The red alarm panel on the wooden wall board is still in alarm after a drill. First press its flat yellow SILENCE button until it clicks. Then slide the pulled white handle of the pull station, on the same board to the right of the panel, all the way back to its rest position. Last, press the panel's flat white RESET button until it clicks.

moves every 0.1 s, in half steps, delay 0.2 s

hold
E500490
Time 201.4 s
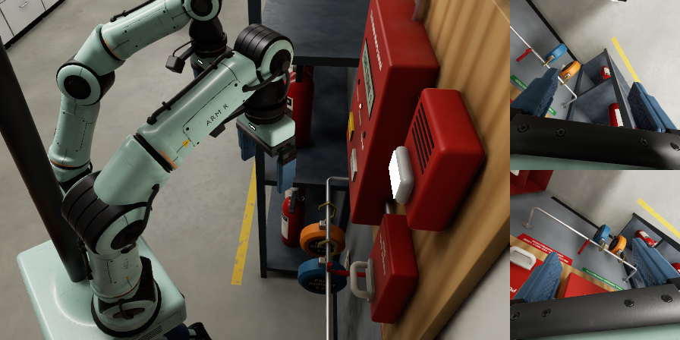C546 R498622372500600500440500580094e445597330 L472622423500600500439500579094e407601421

E500467
E500440
E500424
E500430
hold
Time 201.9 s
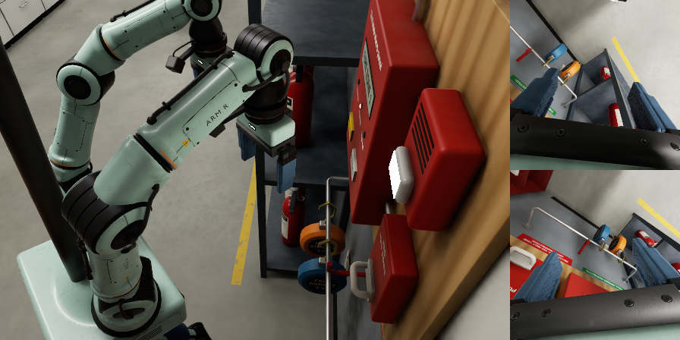C546 R498622372500600500440500580094e445597330 L472622423500600500439500579094e407601421

hold
hold
hold
hold
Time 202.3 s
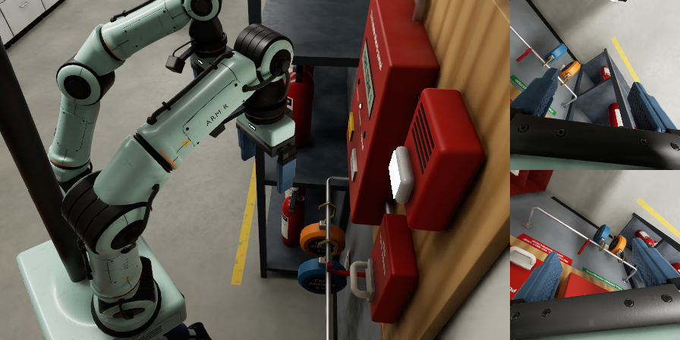C546 R498622372500600500440500580094e445597330 L472622423500600500439500579094e407601421

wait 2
R510510489503506492460 L520504501503506492460
R520522477505512485460 L542510505505512485460
R533538461508520475460 L572516506508520475460
R541548450512526467460 L590520509512526467460
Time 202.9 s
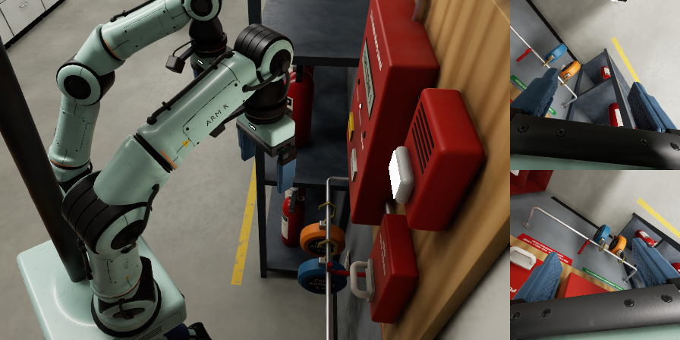C546 R498623371501600500440500580086e444597330 L473622423501600500440500580086e407601421

R546554443512528464460 L604522509514530462460
R549556437515530460482 L610522508515532460483
R549554437515530460500 L612522507515532460500
R551554436515532458500 L612520507515532460500
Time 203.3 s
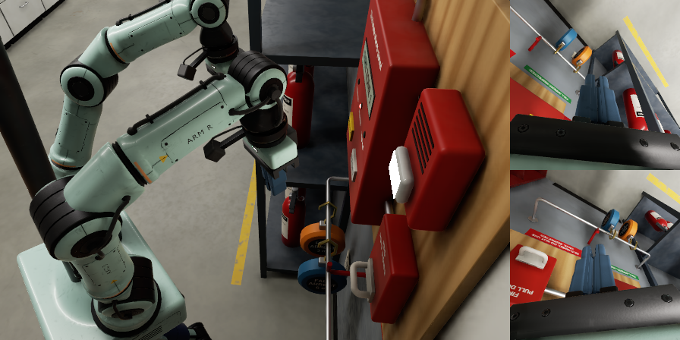C546 R504629365515599504450504586003e434595327 L484625424515599504449504586002e409602421

R551554436515532460500 L612520509513532458500
R551554436513532460500 L614520509513532458500
R549554435513532460500 L612520507513532458500
R549554435513532458500 L612518507515532458500
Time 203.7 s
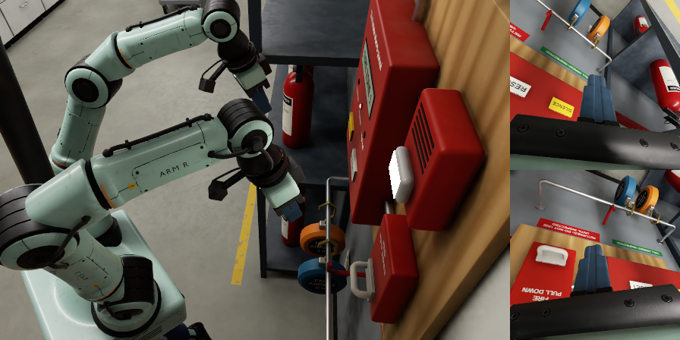C546 R512637356536593508465506594000e422596324 L501628425535593507465506594000e411603421

R549554435515532458500 L613518505515532458500
R547552435515530460500 L609518504515530458500
R542544442512528465500 L597516504512528464500
R534536453509522471500 L579512503509522469500
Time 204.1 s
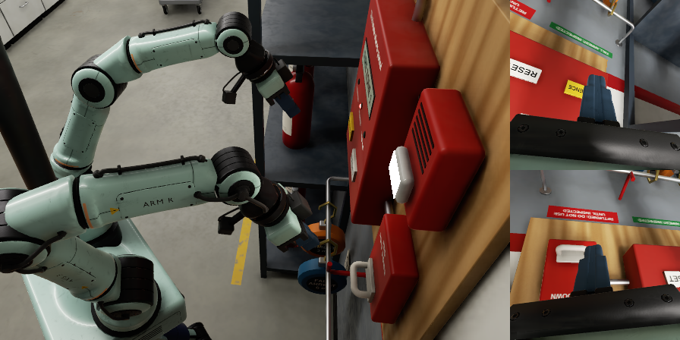C546 R519645346556583506483505598000e414597323 L518631427555583506482504598000e414605423

R521522469505514481500 L553508501506516479500
R511512484504508488500
hold
hold
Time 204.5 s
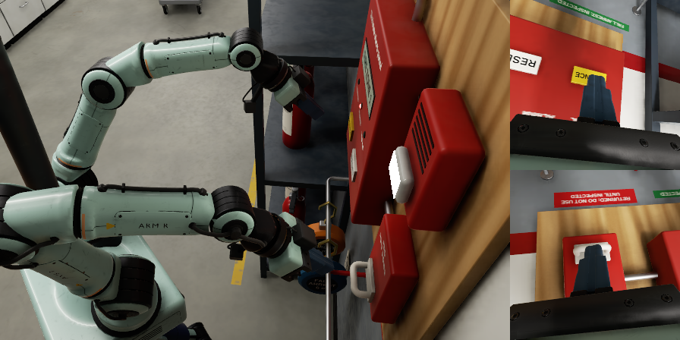C546 R525652338569572503496501600000e411597326 L531634427569572503495500600000e417607425

hold
hold
L516518501
L534538502
L553558501
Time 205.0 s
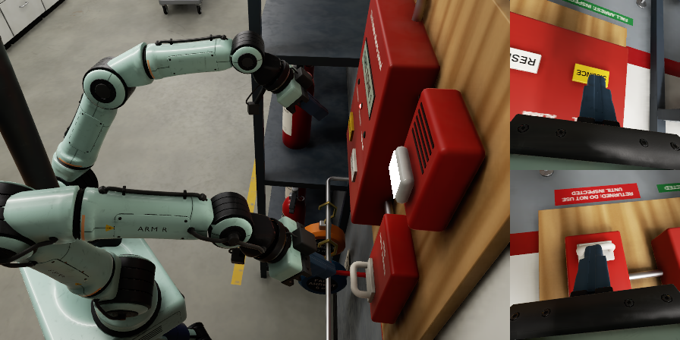C546 R525652337571571502497500600000e411597326 L532634427571571502497500600000e417607425

L563566500
L561554500
L557536497
L549518496
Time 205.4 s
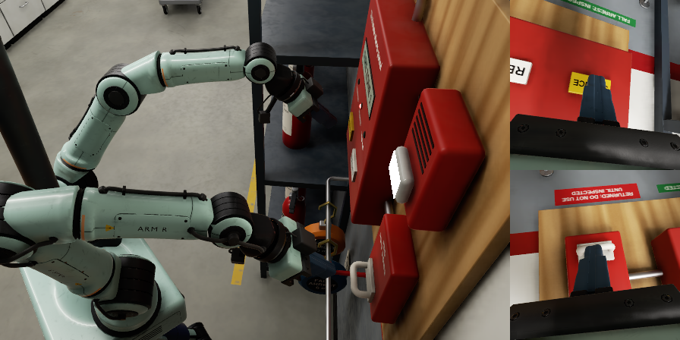C546 R525652337571571502497500600000e411597327 L539642427571571502497500600000e423611425

L541508495
L527504496
hold
hold
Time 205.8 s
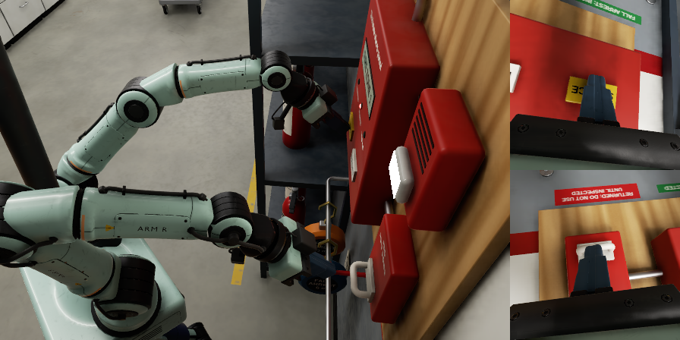C546 R525652337571571502497500600000e411597327 L546645427571571502497500600000e431618423

hold
hold
R516522499 L488500502
R529544499 L463496502
R545564499 L436492483
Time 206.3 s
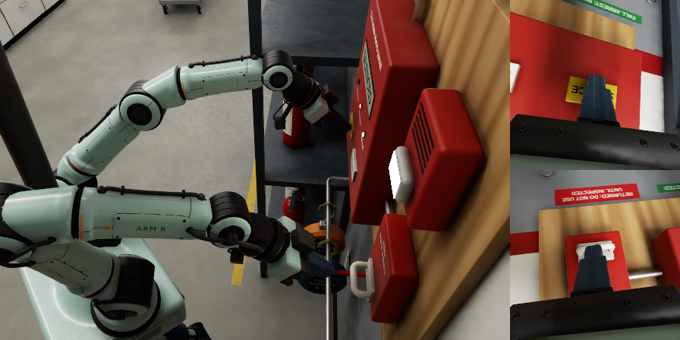C546 R525652337571571502497500600000e411597326 L547645427570571502497500600000e433620423

R549570500 L418490458
R551562500 L424488420
R549548500 L443492393
R538518500 L462494376
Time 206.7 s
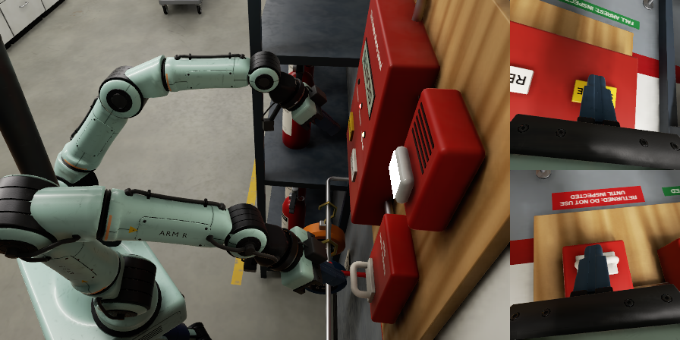C546 R531660337571571502497500600000e418595328 L538644424571570502497500600000e424612424

R522486500 L473494372
R510460500 L479494385
R504442501 L481494406
R504432501 L488496439
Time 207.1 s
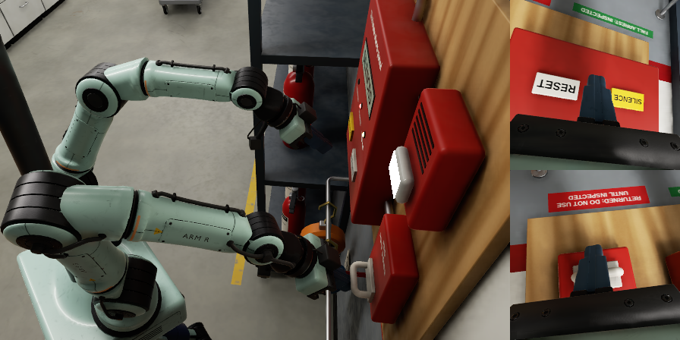C546 R536664337570571502497500600000e426595329 L532643406571570502497500600000e417606417

R504434501
R506442501 L498500488
R506450501
R506464501
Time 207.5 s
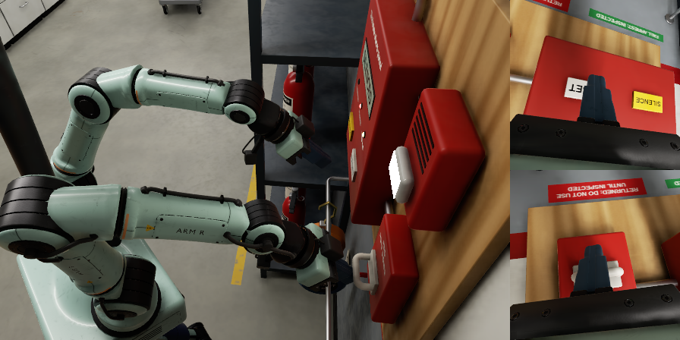C546 R536657337570572502497500600000e424595328 L530642396571571502497500600000e416605411

hold
R506482501
hold
hold
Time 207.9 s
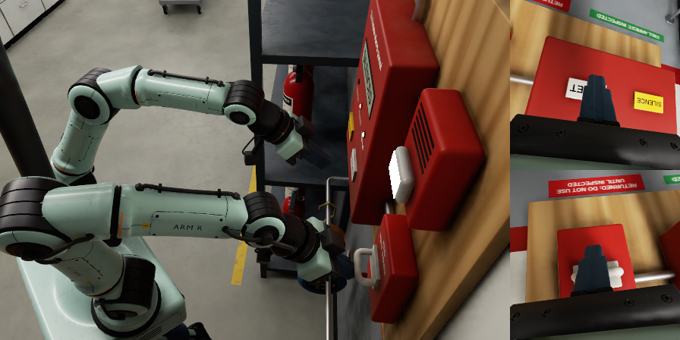C546 R536653337569572502497500600000e423595327 L530642396571571502497500600000e416605411

R485488504 L523508498
R463490504499500494540 L546516493
R435482503499500496540 L562520492
R411478499498500498540 L562520492
R398464493500500500540 L554512491
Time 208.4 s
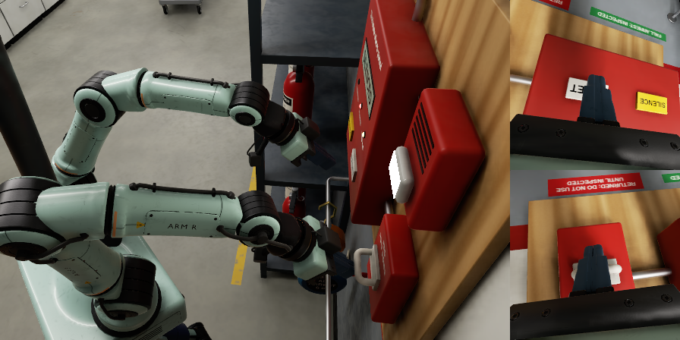C546 R534652338571571502497500600015e421595327 L534643396571571502497500600000e418607410

R396452489500500500540 L546506493
R407452487500500502525
R425460489 L516500499
R452474494
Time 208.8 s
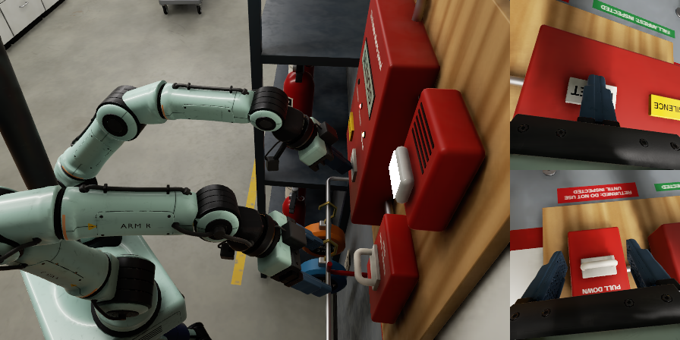C546 R519647337571570502497500600092e406598326 L542645395571571502497500600000e427614408

R476488496
hold
hold
hold
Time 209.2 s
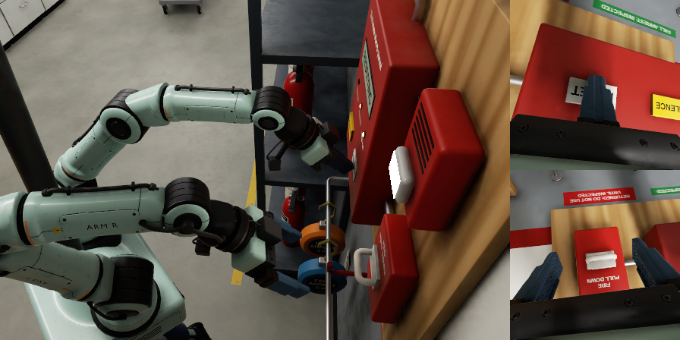C546 R512642336571571502497500600094e396601325 L542645395570571502497500600000e429616407

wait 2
R504500501
R506500499
hold
R506502499
hold
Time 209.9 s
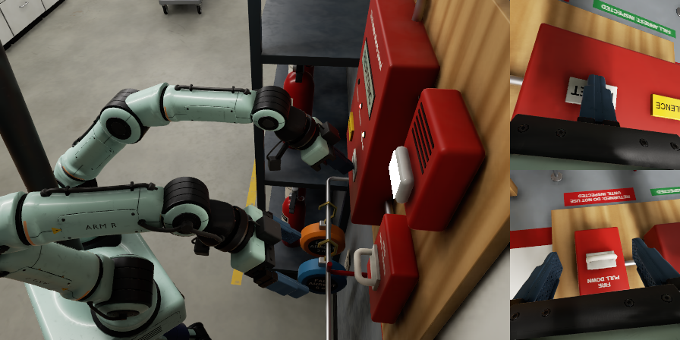C546 R511642336571571502497501600094e396602324 L542645395570571502497500600000e429616407

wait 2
L483500503
L454498511500500498540
L420488527500500498540
L395476547500500500540
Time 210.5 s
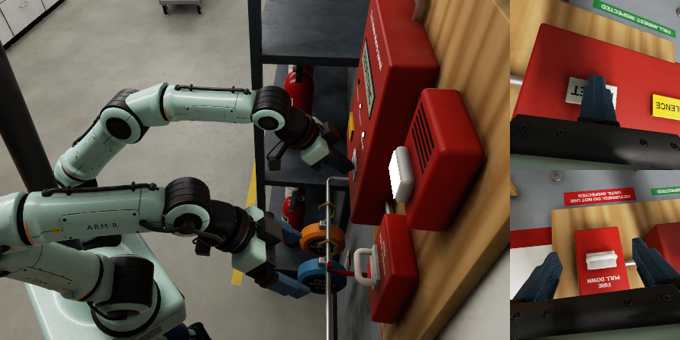C546 R512642336571571502497501600094e396601324 L542645395570571502497500600000e429615407

L384462566500500500540
L386458576500500502540
L401462571500500502523
L421468562
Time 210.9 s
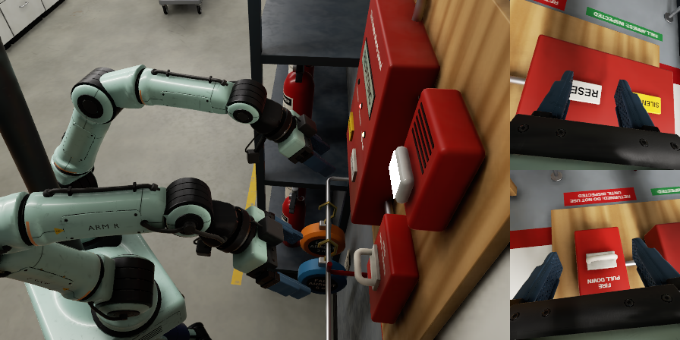C546 R512642336570571502497500600094e396601324 L532643399571570502497500600057e414604413

L447478540
hold
L488496508
hold
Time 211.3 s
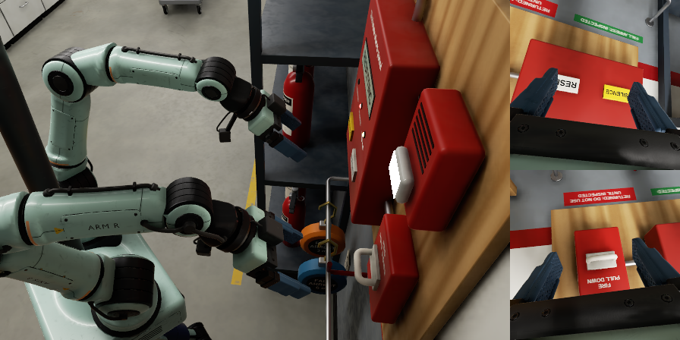C546 R512642336570571502497500600094e396601324 L516637410571571502497500600094e401598421

hold
hold
hold
hold
hold
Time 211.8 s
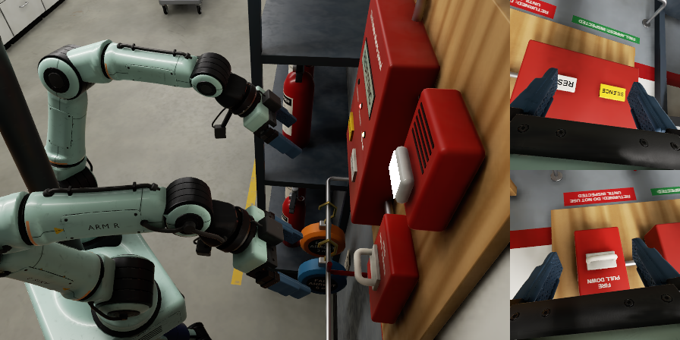C546 R512642336570571502497500600094e396601324 L515636411570571502497500600094e399598422

hold
hold
hold
hold
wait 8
